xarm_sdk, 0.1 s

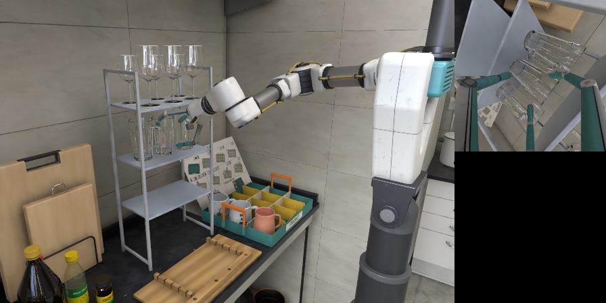R 701 82 465, 86 -4 -52, 51 -3 86, 96, tips 0 -54 200, 47 27 200, -47 27 200. Base. Camera -143 823 746, 60 -74 -31, -77 -63 1
arm.set_servo_cartesian([701.2, 82.4, 464.5, 121.0, 0.1, 87.1])
arm.set_gripper_position(466)
arm.move_thumb(0.0, -54.4, 199.6)
arm.move_index(47.2, 27.4, 199.6)
arm.move_middle(-46.9, 27.2, 199.6)
base.move(0.0, 0.0, 0.0)

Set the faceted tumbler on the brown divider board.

arm.set_servo_cartesian([712.5, 83.6, 459.4, 120.9, 0.0, 87.2])
arm.set_gripper_position(469)
arm.move_thumb(0.0, -54.6, 199.6)
arm.move_index(47.4, 27.5, 199.6)
arm.move_middle(-47.6, 27.2, 199.6)
base.move(-0.1, 0.0, 0.0)
